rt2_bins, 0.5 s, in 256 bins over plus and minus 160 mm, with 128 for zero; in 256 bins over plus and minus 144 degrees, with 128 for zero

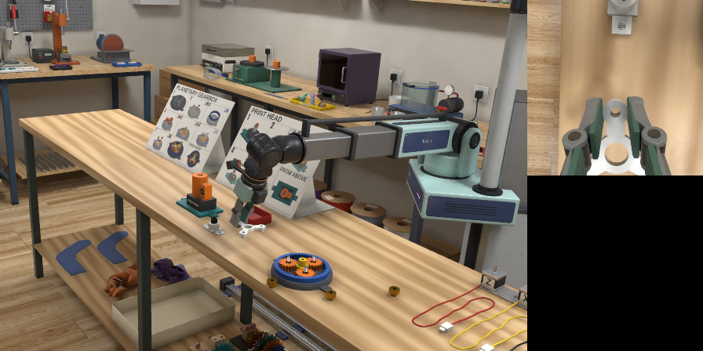R 680 456 81, 27 -23 -93, -65 -76 0, 21. Base. Camera 504 1917 707, 8 -94 -32, -99 -10 5

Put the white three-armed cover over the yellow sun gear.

0 47 198 129 128 128 143 255 128 128 128
